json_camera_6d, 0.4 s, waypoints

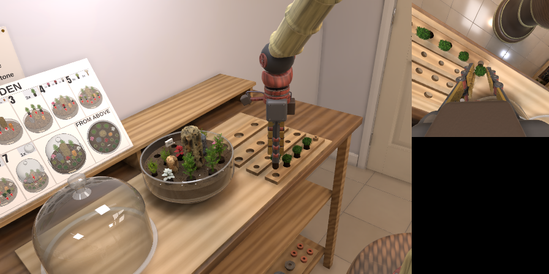R 199 44 959, 9 86 51, -17 51 -84, 30. Camera 644, -9 -86 -51
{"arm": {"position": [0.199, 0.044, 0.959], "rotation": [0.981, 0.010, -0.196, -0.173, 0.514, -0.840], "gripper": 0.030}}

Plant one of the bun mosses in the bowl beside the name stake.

{"arm": {"position": [0.152, -0.022, 0.920], "rotation": [0.957, -0.216, 0.196, 0.277, 0.464, -0.842], "gripper": 0.025}}
